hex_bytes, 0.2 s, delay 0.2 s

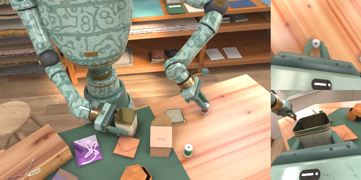R -68 688 568, 94 17 -29, -30 1 -95, 76. L 251 685 655, 61 75 -25, -37 0 -93, 26. Camera 727, -4 67 75, 100 6 0

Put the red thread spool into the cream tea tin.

80080080080080080067786589D64981D7BC7E9FFF
